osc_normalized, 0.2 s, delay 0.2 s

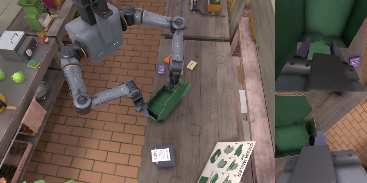R 526 -97 149, 45 3 -89, 9 -100 1, 0. L 507 203 87, 1 0 -100, -100 -5 -1, 63. Base. Camera 995 -475 1408, -43 31 -85, 69 72 -9

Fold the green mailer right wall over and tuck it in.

[0.002, 0.033, -0.043, 0.034, 0.007, -0.001, 0.15, 0.000, 0.000, 0.000, 0.000, 0.000, 0.000, -0.36, 0.000, 0.000, 0.000]
